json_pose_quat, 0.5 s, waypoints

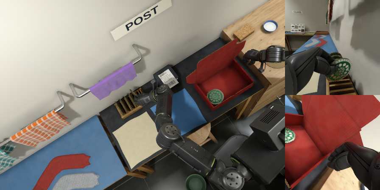R 395 -345 152, 1 0 -100, 100 9 0, 4, tips 13 31 105, 18 47 105, 3 48 106, -11 48 102, -23 50 92. L 715 215 135, 72 10 -69, -1 -99 -16, 1, tips 13 -32 105, 18 -46 105, 3 -45 105, -11 -44 101, -23 -43 92. Base. Camera 138 340 1502, 38 -10 -92, -67 -72 -19
{"right": {"position": [0.395, -0.345, 0.152], "rotation": [0.003, 0.676, 0.737, 0.001], "gripper": 0.004, "thumb": [0.013, 0.031, 0.105], "index": [0.018, 0.047, 0.105], "middle": [0.003, 0.048, 0.106], "ring": [-0.011, 0.048, 0.102], "little": [-0.023, 0.050, 0.092]}, "left": {"position": [0.715, 0.215, 0.135], "rotation": [0.072, -0.918, 0.036, -0.389], "gripper": 0.001, "thumb": [0.013, -0.032, 0.105], "index": [0.018, -0.046, 0.105], "middle": [0.003, -0.045, 0.105], "ring": [-0.011, -0.044, 0.101], "little": [-0.023, -0.043, 0.092]}, "base": [0.000, 0.000, 0.000]}

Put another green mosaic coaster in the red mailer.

{"right": {"rotation": [0.003, 0.675, 0.738, 0.001], "index": [0.018, 0.047, 0.106], "ring": [-0.011, 0.049, 0.102], "little": [-0.023, 0.051, 0.092]}, "left": {"position": [0.615, 0.168, 0.161], "rotation": [-0.026, -0.930, -0.093, -0.354], "gripper": 0.000, "thumb": [0.013, -0.049, 0.098], "index": [0.017, -0.037, 0.101], "middle": [0.004, -0.042, 0.103], "ring": [-0.011, -0.042, 0.101]}}
